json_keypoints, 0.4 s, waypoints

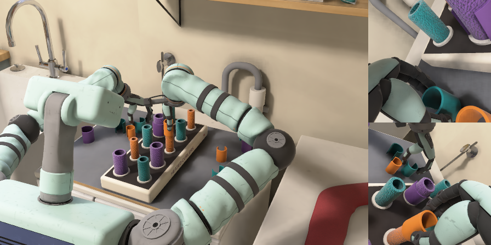R 558 -68 998, 0 2 -100, 87 50 1, 25, tips 13 21 104, 18 58 105, 3 59 105. L 692 95 899, 1 0 -100, -79 61 0, 40, tips 13 -13 105, 18 -66 106, 4 -65 105. Base. Camera -369 -474 1591, 81 31 -50, 36 -93 -1
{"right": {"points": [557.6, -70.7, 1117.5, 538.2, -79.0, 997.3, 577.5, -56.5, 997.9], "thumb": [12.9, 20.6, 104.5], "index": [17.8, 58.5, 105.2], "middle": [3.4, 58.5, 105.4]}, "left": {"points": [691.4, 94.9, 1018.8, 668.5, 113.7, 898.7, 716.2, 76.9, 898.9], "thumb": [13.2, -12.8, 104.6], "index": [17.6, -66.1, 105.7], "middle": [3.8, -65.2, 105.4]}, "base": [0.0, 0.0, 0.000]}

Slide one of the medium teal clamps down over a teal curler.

{"right": {"points": [557.1, -70.7, 1081.5, 544.3, -75.4, 961.4, 570.2, -60.6, 961.7], "thumb": [13.9, 32.3, 101.9], "index": [16.9, 51.1, 104.0], "middle": [3.6, 55.1, 104.3]}, "left": {"points": [691.9, 94.9, 1016.8, 677.7, 107.0, 896.7, 708.1, 83.6, 896.9], "thumb": [13.6, -28.0, 101.6], "index": [17.6, -53.6, 103.7], "middle": [3.8, -58.1, 104.0]}}
